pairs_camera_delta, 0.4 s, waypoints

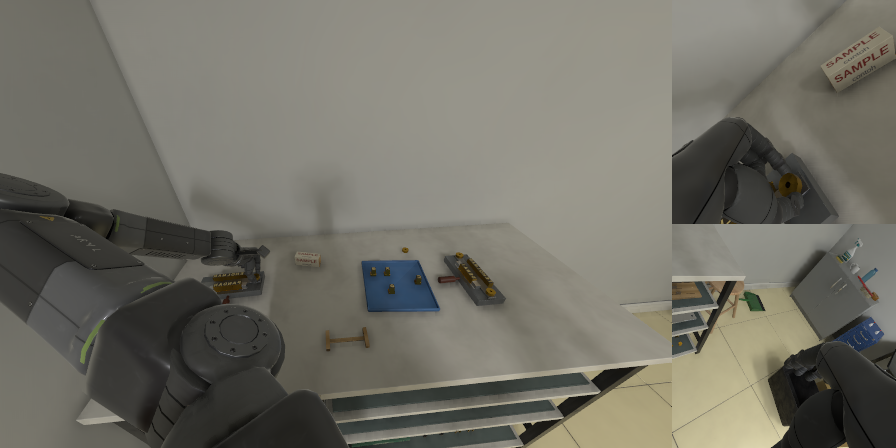R 487 338 -54, 3 84 55, 82 -33 47, 96, tips 15 -12 123, 21 106 124, 4 106 125, -13 107 122, -28 104 102. L -260 165 726, 2 84 54, -3 54 -84, 10, tips 16 -29 124, 15 -62 125, 7 -45 63, -10 -43 56, -22 -42 50. Base. Head 56 32. Camera 576, -2 -84 -54

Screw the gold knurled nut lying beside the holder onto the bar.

R: position x=+0 y=+0 z=+0 | L: position x=+0 y=+0 z=+1 rotation rx=+0.8 ry=+29.9 rz=+19.3 grip=-10 thumb thumb_x=+1 thumb_y=-17 thumb_z=-5 index index_x=+2 index_y=+16 index_z=-5 middle middle_x=+0 middle_y=+0 middle_z=+0 ring ring_x=+0 ring_y=+0 ring_z=+0 little little_x=+0 little_y=+0 little_z=+0 | base forward=+0 left=+0 turn_left=+0.0
